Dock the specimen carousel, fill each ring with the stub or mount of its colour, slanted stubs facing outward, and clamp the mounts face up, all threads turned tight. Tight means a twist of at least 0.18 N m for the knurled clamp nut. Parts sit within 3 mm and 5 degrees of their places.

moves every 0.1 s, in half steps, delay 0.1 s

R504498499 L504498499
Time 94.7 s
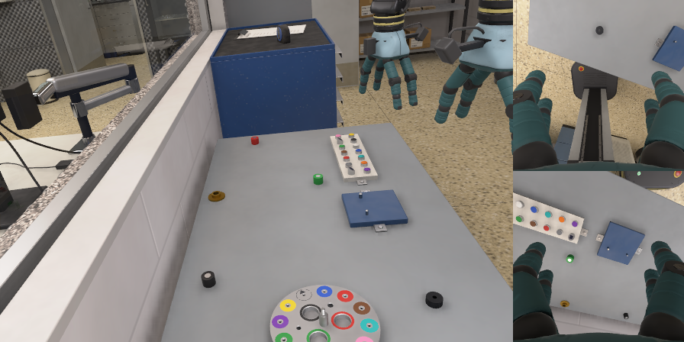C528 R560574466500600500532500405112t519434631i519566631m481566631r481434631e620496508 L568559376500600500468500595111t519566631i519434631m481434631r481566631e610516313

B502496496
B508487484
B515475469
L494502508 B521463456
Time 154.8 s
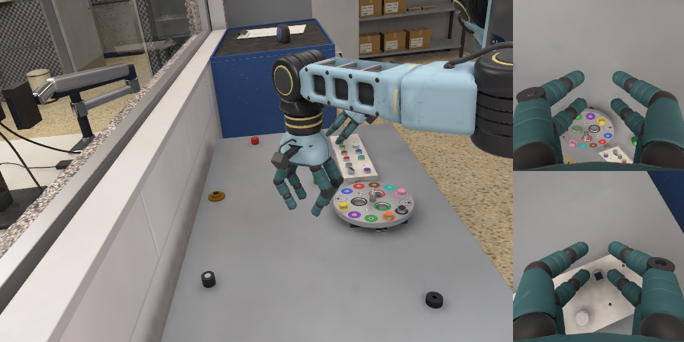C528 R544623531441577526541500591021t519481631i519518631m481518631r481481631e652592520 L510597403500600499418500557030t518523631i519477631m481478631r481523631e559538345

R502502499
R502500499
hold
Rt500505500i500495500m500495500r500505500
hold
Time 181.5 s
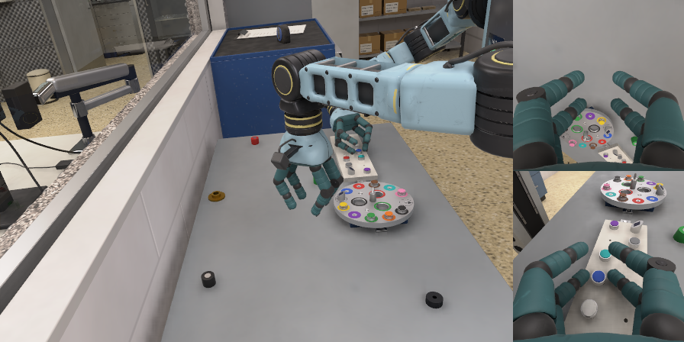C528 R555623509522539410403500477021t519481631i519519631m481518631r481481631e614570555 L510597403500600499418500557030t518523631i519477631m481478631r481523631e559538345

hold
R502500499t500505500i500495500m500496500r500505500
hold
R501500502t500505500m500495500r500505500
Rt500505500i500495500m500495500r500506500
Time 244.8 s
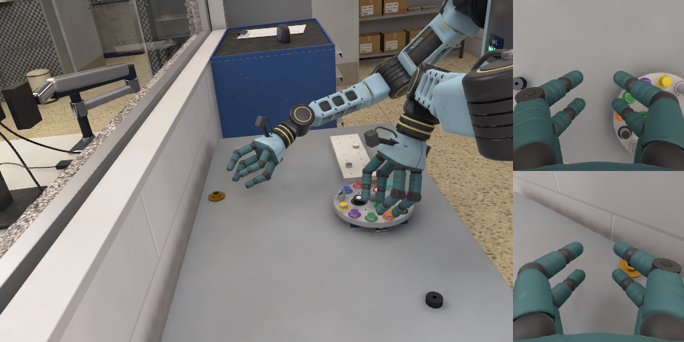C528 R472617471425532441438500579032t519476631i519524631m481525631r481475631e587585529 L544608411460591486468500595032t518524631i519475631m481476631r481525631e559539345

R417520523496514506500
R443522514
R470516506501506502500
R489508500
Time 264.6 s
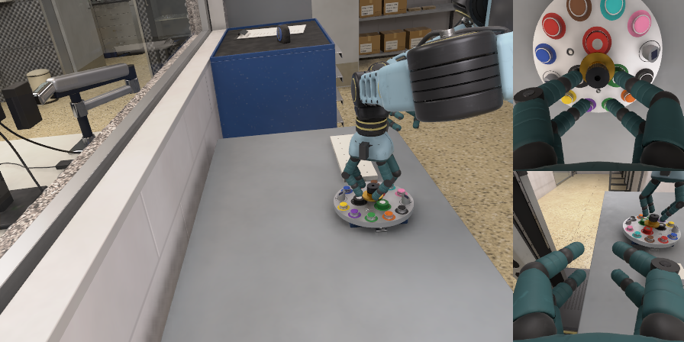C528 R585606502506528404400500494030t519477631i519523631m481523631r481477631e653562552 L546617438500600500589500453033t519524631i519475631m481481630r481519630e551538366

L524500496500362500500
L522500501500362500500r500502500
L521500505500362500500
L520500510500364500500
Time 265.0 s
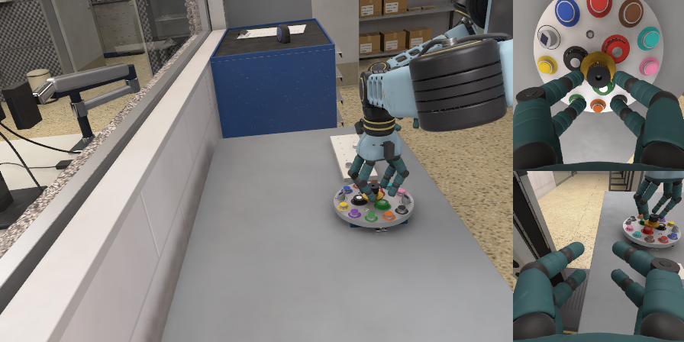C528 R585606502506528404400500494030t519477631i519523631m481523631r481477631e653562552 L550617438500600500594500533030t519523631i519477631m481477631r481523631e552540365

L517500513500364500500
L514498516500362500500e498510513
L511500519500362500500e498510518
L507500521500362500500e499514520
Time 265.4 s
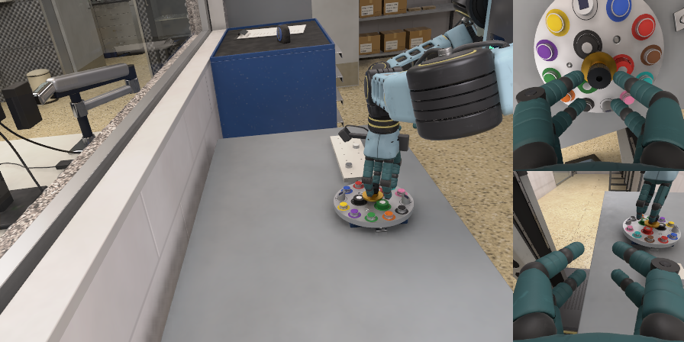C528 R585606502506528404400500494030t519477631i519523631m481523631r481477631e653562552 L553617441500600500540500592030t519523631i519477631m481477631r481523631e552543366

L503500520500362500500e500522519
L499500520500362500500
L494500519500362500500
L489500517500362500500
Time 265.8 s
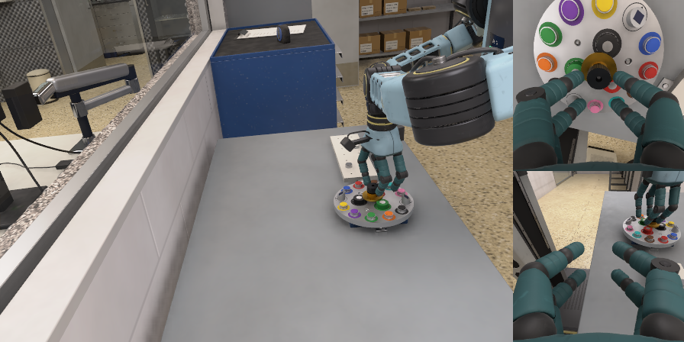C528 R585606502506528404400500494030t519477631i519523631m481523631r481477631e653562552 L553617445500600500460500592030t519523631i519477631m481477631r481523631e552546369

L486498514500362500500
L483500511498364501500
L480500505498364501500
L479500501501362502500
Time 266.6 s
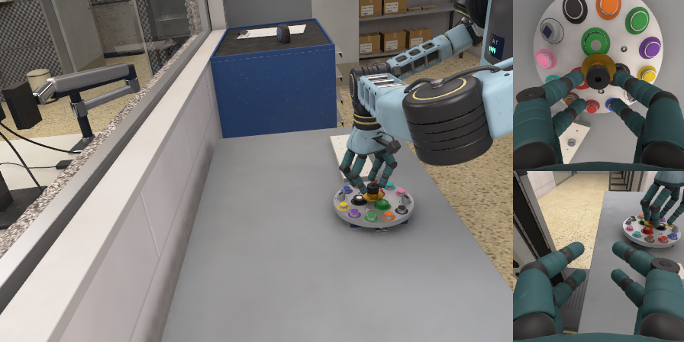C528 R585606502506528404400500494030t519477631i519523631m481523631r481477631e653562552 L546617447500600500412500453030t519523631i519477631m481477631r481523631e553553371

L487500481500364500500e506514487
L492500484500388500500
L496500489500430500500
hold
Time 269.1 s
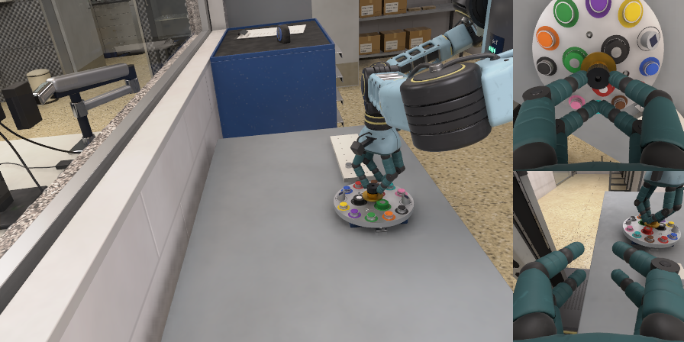C528 R585606502506527404400500494030t519477631i519523631m481523631r481477631e653562552 L552617446500600500439500580018t519517630i519482631m481495627r481506627e552548371

L506498476500638500500
L502498476500638500500
L496498476500638500500
L492498477500638500500e499474485
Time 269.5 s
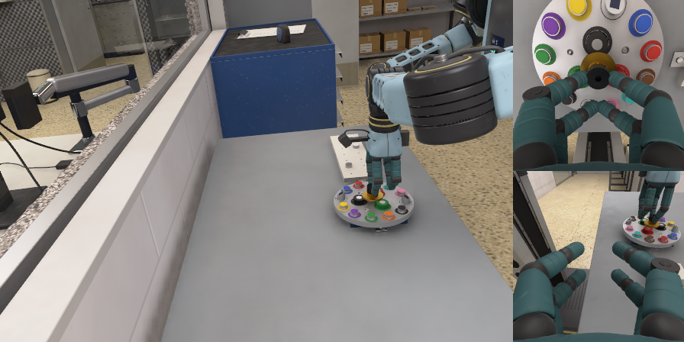C528 R585606502506527404400500494030t519477631i519523631m481523631r481477631e653562552 L553617442500600500517500599018t519517630i519482631m481495627r481506627e552545368

L489498481500638500500
L486498484500638500500
L483498487500638500500
L480498492500638500500
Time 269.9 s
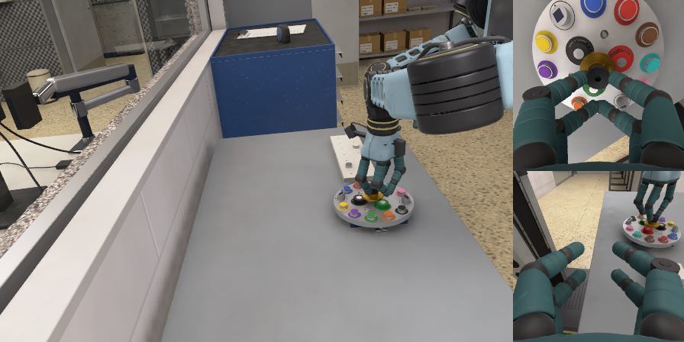C528 R585606502506528404400500494030t519477631i519523631m481523631r481477631e653562552 L551617439500600500584500555018t519517630i519482631m481495627r481506627e551541365

L480498497500638500500
L479498501500638500500
L480498505500638500500
L482498509500638500500
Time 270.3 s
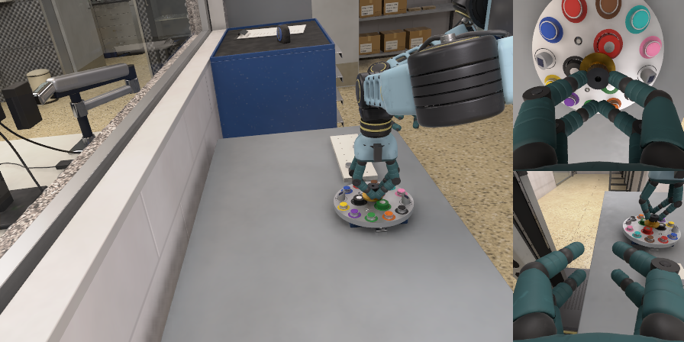C528 R585606502506528404400500494030t519477631i519523631m481523631r481477631e653562552 L547617438500600500597500476018t519517630i519482631m481495627r481506627e551539365

L486498514500638500500
L488498515500630500500
L493498511500592500500
hold
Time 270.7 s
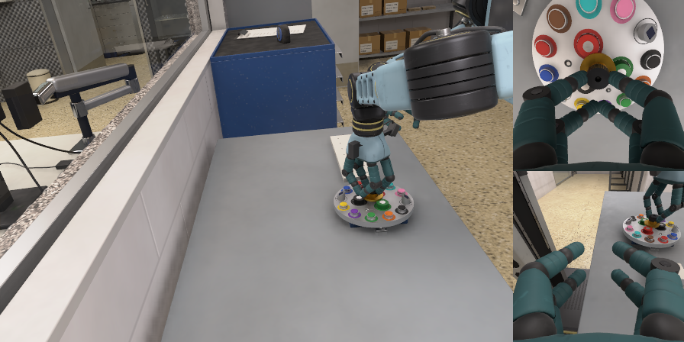C528 R585606502506528404400500494030t519477631i519523631m481523631r481477631e653562552 L544617440500600500549500413018t519517630i519482631m481495627r481506627e551538368

L501498502500518500500
hold
hold
hold
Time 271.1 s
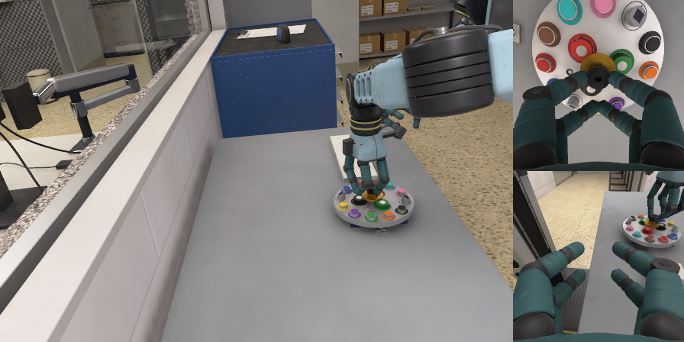C528 R585606502506528404400500494030t519477631i519523631m481523631r481477631e653562552 L544617441500600500529500404018t519517630i519482631m481495627r481506627e551538369

L503498497500488500500t500491497i500516494m500507496r500493496
L504498492500472500500t500499500i500499500m500499500r500499500
L505498490500442500500t500502500i500498500m500498500r500502500e501496491
L510498486500412500500t500504500i500496500m500496500r500504500e502494487
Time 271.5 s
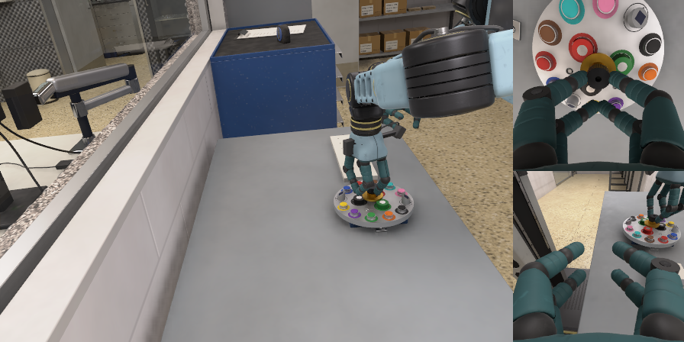C528 R585606502506528404400500494030t519477631i519523631m481523631r481477631e653562552 L544617441500600500535500406019t519518631i519482631m481494627r481506627e551538369

L514500485500384500500t500506500i500495500m500491502r500510502
L518500485500366500500t500506500m500488503r500512503
L521500486500356500500t500502500i500498499m500488503r500512503
L524498491500354500500m500491502r500509502
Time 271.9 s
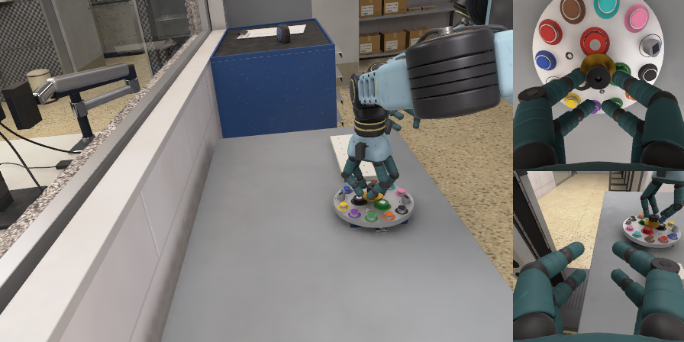C528 R585606502506528404400500494030t519477631i519523631m481523631r481477631e653562552 L546617439500600500583500444030t519523631i519477631m481487628r481514628e551538367

L527498497500354500500
L526500501500354500500m500497501r500503501
L524500506500352500500m500498501r500502501
L521498512500352500500i500500501
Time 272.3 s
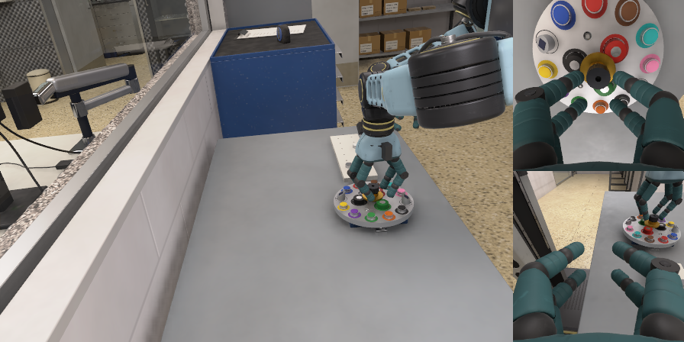C528 R585606502506528404400500494030t519477631i519523631m481523631r481477631e653562552 L550617438500600500596500527030t519523631i519477630m481478630r481522630e551540365

L518498515500352500500
L513500519501354502500
L509500520501354502500
L504500522500354500500
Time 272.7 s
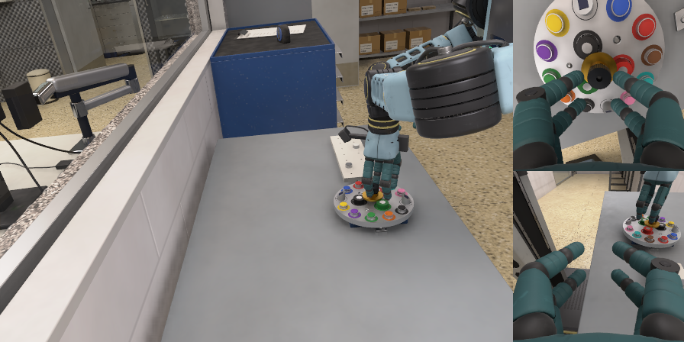C528 R585606502506528404400500494030t519477631i519523631m481523631r481477631e653562552 L553617441500600500540500592030t519523631i519476631m481477631r481523631e551543367

L499498522500352500500
L495500521500352500500
L490500519500352500500e500514519
L486500515500354500500
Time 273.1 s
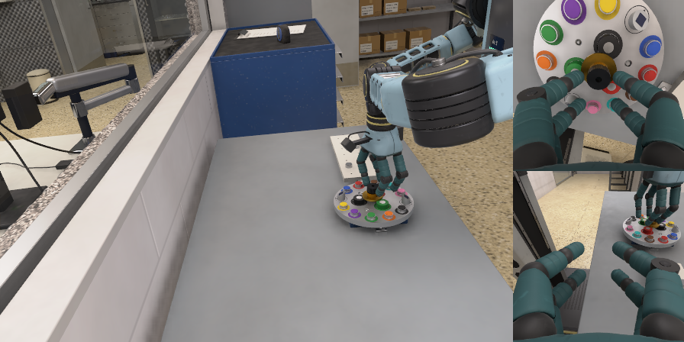C528 R585606502506528404400500494030t519477631i519523631m481523631r481477631e653562552 L552617445500600500455500589030t519523631i519477631m481477631r481523631e552547370

L483498511500354500500
L479498507501354502500
L477498502501354502500
L478500497500352500500
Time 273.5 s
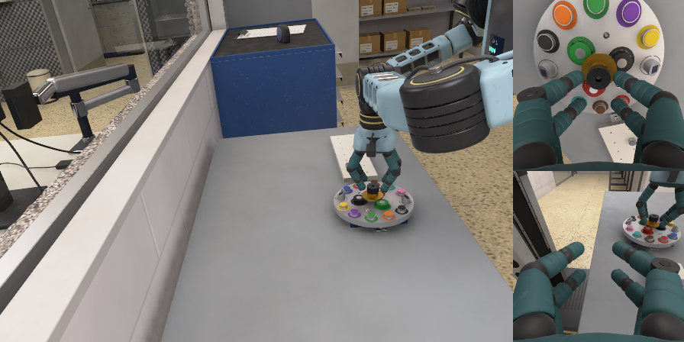C528 R585606502506528404400500494030t519477631i519523631m481523631r481477631e653562552 L549617447500600500403500523030t519523631i519477631m481477631r481523631e552550372

L480500490500352500500
L480500486500352500500
L485500482500354500500
L489498481500362500500
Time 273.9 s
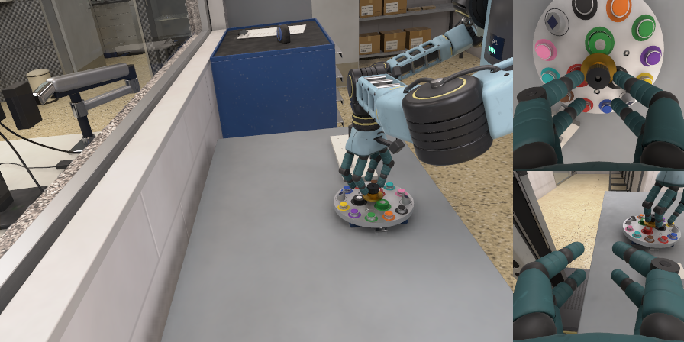C528 R585606502506528404400500494030t519477631i519523631m481523631r481477631e653562552 L545617446500600500421500439030t519523631i519477631m481477631r481523631e553553371

L495498485500402500500
hold
hold
hold
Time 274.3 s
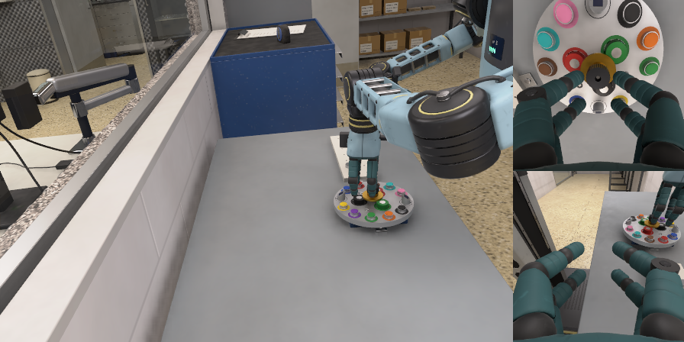C528 R585606502506528404400500494030t519477631i519523631m481523631r481477631e653562552 L544617444501600500472500404030t519523631i519477631m481477631r481523631e554556368

hold
hold
L502500499500504500500t500496500i500506500m500505500r500495500
L502500499500508500500
L503500501501516502500t500496500i500506500m500505500r500495500
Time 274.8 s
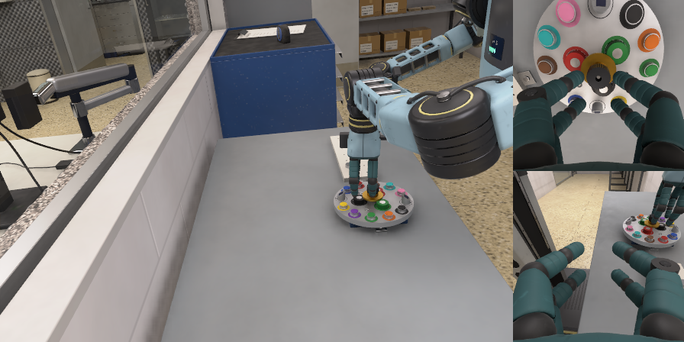C528 R585606502506528404400500494030t519477631i519523631m481523631r481477631e653562552 L544617444501600500473500404029t519523631i519477631m481477631r481523631e554556368

L503498503501526502500t500496500i500505500m500505500r500495500
L504498505500544500500t500496500i500501499m500504500r500495500
L507500508500566500500t500496499i500508497m500506498r500494498
L510500511500594500500t500490496i500519492m500515493r500485493
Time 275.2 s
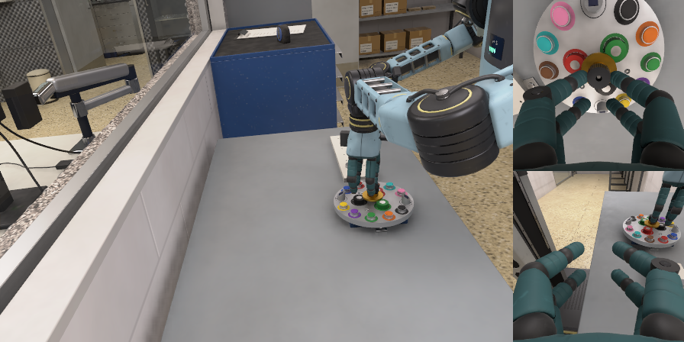C528 R585606502506528404400500494030t519477631i519523631m481523631r481477631e653562552 L544617445500600500459500409021t519519631i519481632m481483631r481517631e554555369

L515500512500616500500t500483493i500529486m500524488r500477488
L519498510500630500500t500482492i500530485m500522488r500478488
L522498507500636500500t500481492i500531485m500517491r500484491
L522498503500638500500
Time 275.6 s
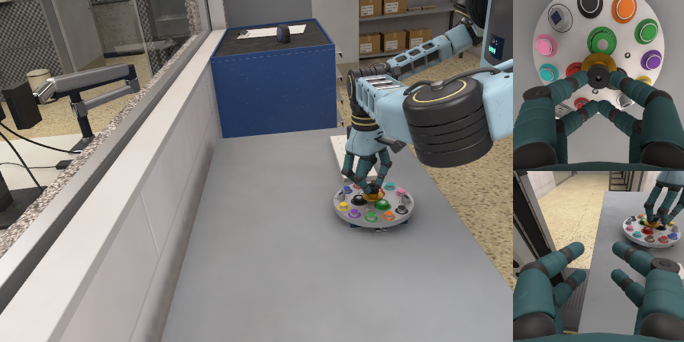C528 R585606502506527404400500494030t519477631i519523631m481523631r481477631e653562552 L546617447500600500413500450018t519517630i519483631m481495626r481506626e553553371

L523498498500638500500i500530485
L523498494500636500500e494472500
L522498490500636500500e495474498
L518498485500638500500
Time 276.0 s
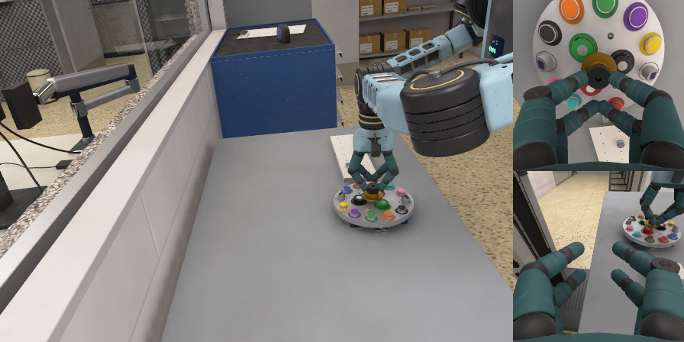C528 R585606502506527404400500494030t519477631i519523631m481523631r481477631e653562552 L550617447500600500405500530018t519517630i519483631m481495627r481506626e552550372

L515498482500638500500
L512498481500638500500
L509498478500638500500
L505498477500638500500
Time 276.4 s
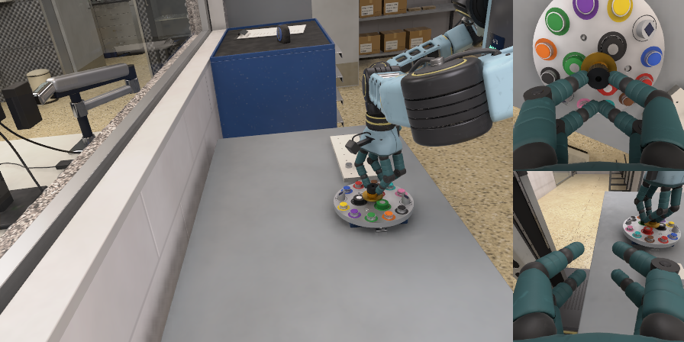C528 R585606502506527404400500494030t519477631i519523631m481523631r481477631e653562552 L553617445500600500457500590018t519517630i519483631m481495627r481506626e551546370

L500498477500638500500
L494498479502638499500
L491498480502638499500
L487498481500638500500
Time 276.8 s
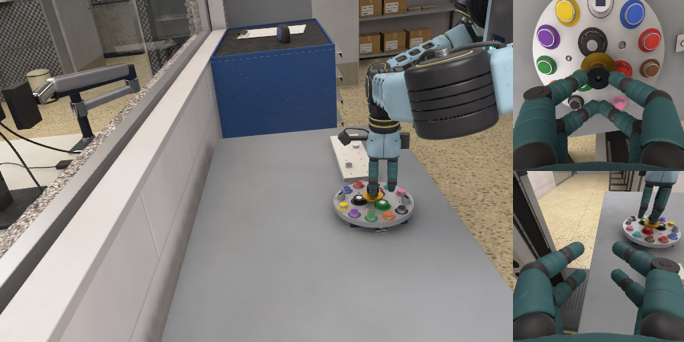C528 R585606502506528404400500494030t519477631i519523631m481523631r481477631e653562552 L553617441500600500537500593018t519517630i519483631m481495627r481506626e551543367

L484498485500636500500
L481498490500636500500
L480498492500638500500
L480498497502638499500
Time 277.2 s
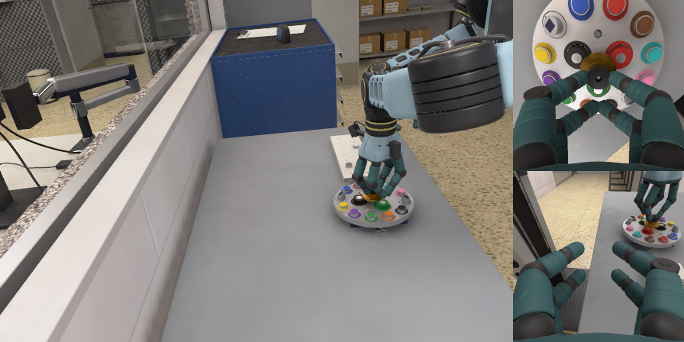C528 R585606502506528404400500494030t519477631i519523631m481523631r481477631e653562552 L550617438500600500593500537018t519517630i519483631m481495627r481506626e551540365

L480498503502638499500
L481498507500638500500e497486514
L483498511501638502500e496486518
L486498514501638502500e496486518
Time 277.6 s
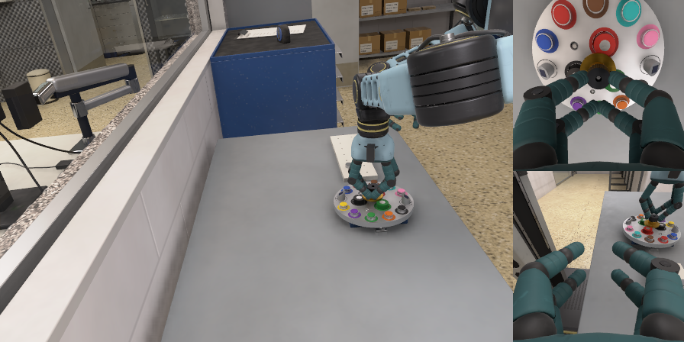C528 R585606502506528404400500494030t519477631i519523631m481523631r481477631e653562552 L546617438500600500590500457018t519517630i519483631m481495627r481506626e551538366

L489498517500630500500
L494498513500592500500
L500498506500548500500
hold
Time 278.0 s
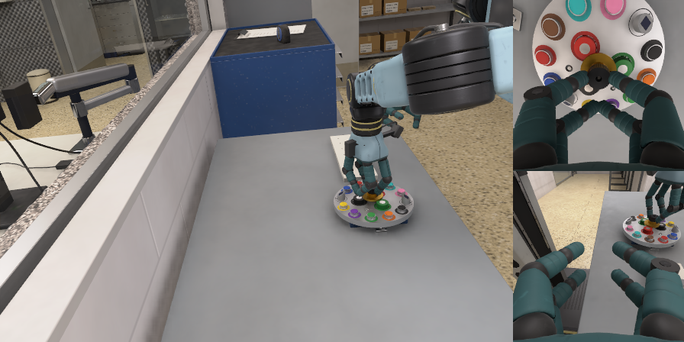C528 R585606502506528404400500494030t519477631i519523631m481523631r481477631e653562552 L544617441500600500537500407017t519517630i519483631m481495627r481506626e551537369

L502498499
hold
hold
L503498497500490500500t500491497i500516494m500508496r500492496
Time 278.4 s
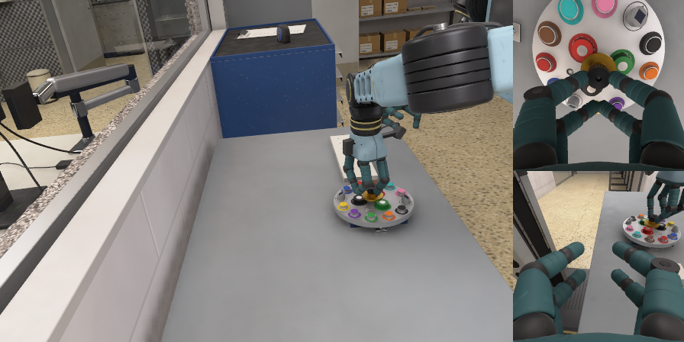C528 R585606502506528404400500494030t519477631i519523631m481523631r481477631e653562552 L544617441500600500531500405017t519517630i519483631m481495627r481506626e550537370

L504498494500474500500t500499500i500499500m500499500r500499500
L507498489500442500500t500502500i500498500m500498500r500502500
L510500486502412499500t500504500i500496500m500496500r500504500
L514500485502384499500t500506499i500495499m500491501r500509501
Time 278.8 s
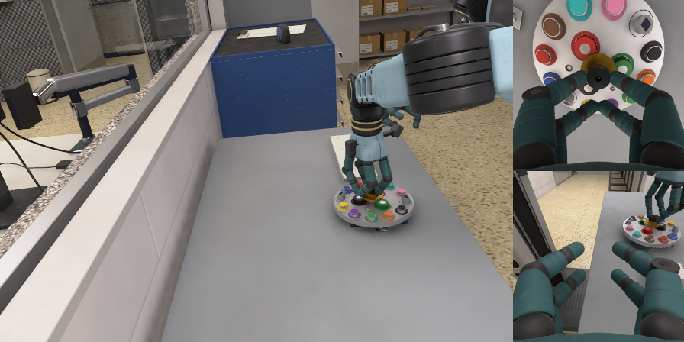C528 R585606502506527404400500494030t519477631i519523631m481523631r481477631e653562552 L544617440500600500550500413022t519519631i519481632m481493627r481507627e551537369

L518500485500366500500t500506500i500495500m500488503r500512503
L521498486500358500500t500502500m500488503r500512503
L524498491500354500500i500499500m500491503r500509503
L524498496500354500500r500506502
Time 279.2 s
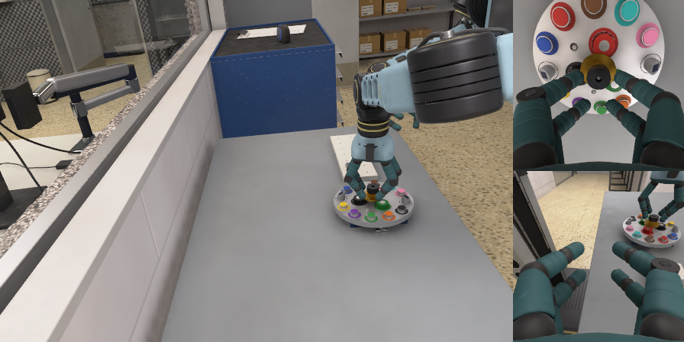C528 R585606502506527404400500494030t519477631i519523631m481523631r481477631e653562552 L547617438500600500597500474032t519524631i519476631m481482630r481518629e551538366

L524500502500354500500m500497501
L524500506500354500500e499508504
L523500511500354500500
L518500515500354500500m500499500r500501500
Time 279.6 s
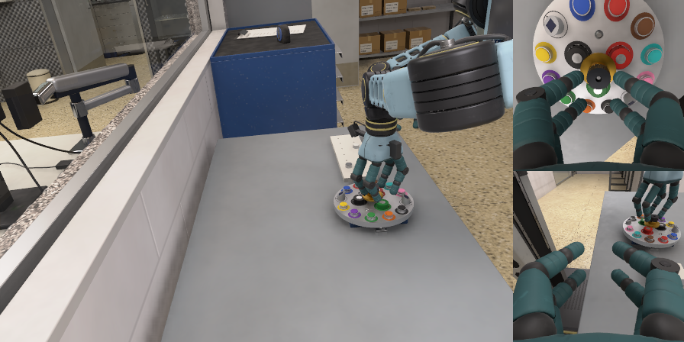C528 R585606502506528404400500494030t519477631i519523631m481523631r481477631e653562552 L551617439500600500582500557031t519523631i519476631m481478631r481522631e551540365

L513498519500352500500
L509498520500352500500
L506498521500354500500
L499500522500354500500
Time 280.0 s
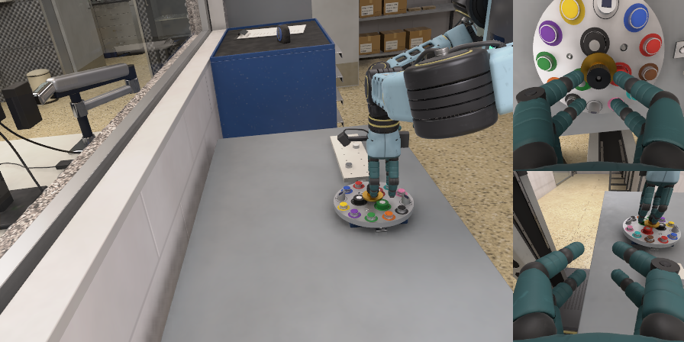C528 R585606502506528404400500494030t519477631i519523631m481523631r481477631e653562552 L553617442500600500508500600031t519523631i519476631m481477631r481523631e551543368

L495500521501354502500
L490500519501354502500
L486500515500354500500
L483498511500354500500
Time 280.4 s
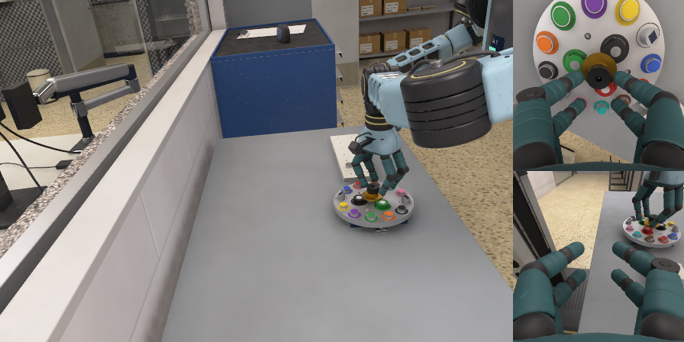C528 R585606502506528404400500494030t519477631i519523631m481523631r481477631e653562552 L552617446500600500429500571031t519523631i519476631m481477631r481523631e552547371

L479498507500352500500
L479498501501354502500
L478500497500354500500
L480500490500354500500e504514494
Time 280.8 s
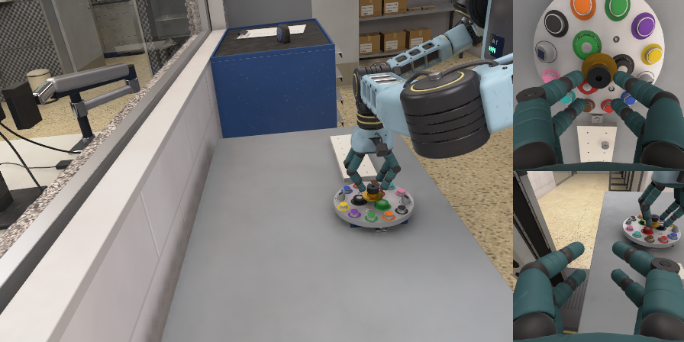C528 R585606502506528404400500494030t519477631i519523631m481523631r481477631e653562552 L548617447500600500400500491031t519523631i519476631m481477631r481523631e552551372

L481500488500354500500
L483500483500354500500
L489498481500362500500
L495500485500402500500
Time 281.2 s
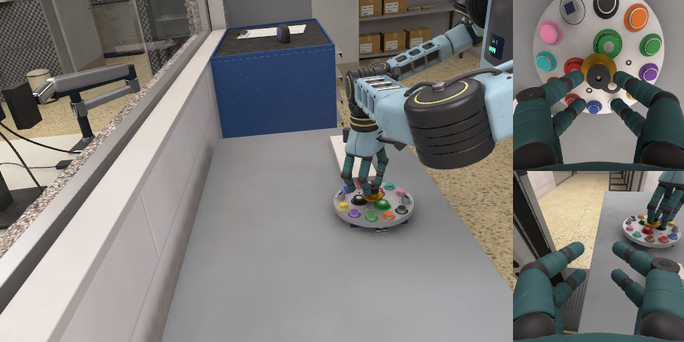C528 R585606502506528404400500494030t519477631i519523631m481523631r481477631e653562552 L545617446501600500443500418031t519523631i519476631m481477631r481523631e553554370

L499498490501448502500
hold
hold
hold
